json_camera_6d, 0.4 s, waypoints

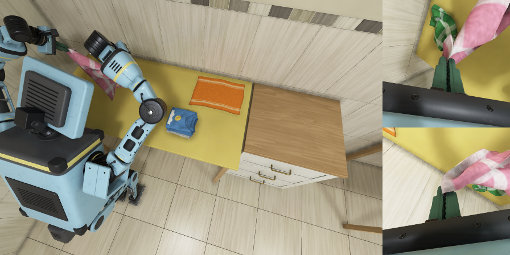R -310 -324 828, 15 -10 98, -84 51 18, 2. L -646 -404 872, 15 -9 98, -5 99 10, 2. Base. Camera 1787, -1 -43 -90
{"right": {"position": [-0.310, -0.324, 0.828], "rotation": [0.517, 0.856, 0.006, -0.842, 0.508, 0.182], "gripper": 0.002}, "left": {"position": [-0.646, -0.404, 0.872], "rotation": [0.988, 0.065, -0.142, -0.051, 0.994, 0.100], "gripper": 0.002}, "base": [0.000, 0.000, 0.000]}

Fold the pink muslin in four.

{"right": {"position": [-0.310, -0.324, 0.828], "rotation": [0.518, 0.856, 0.006, -0.842, 0.508, 0.181], "gripper": 0.005}, "left": {"position": [-0.646, -0.404, 0.872], "rotation": [0.988, 0.067, -0.141, -0.053, 0.994, 0.100], "gripper": 0.002}, "base": [-0.003, -0.058, -0.002]}
